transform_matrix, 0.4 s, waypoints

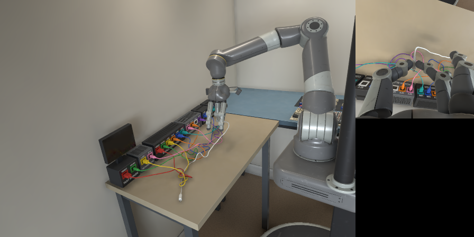R 489 -36 128, 0 1 -100, -24 97 1, 5, tips 0 -17 175, 30 95 176, 0 11 177, -30 95 176. Base. Camera -143 940 653, 63 -67 -40, -76 -64 -13
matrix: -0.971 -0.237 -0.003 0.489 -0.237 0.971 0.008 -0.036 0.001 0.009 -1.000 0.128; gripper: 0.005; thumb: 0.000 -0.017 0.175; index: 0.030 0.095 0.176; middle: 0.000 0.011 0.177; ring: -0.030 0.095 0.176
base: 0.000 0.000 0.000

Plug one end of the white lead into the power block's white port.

matrix: -0.997 -0.078 -0.011 0.586 -0.079 0.987 0.140 -0.082 0.000 0.141 -0.990 0.093; gripper: 0.000; thumb: 0.000 0.007 0.163; index: 0.030 0.095 0.177; middle: 0.000 -0.024 0.156; ring: -0.030 0.095 0.177
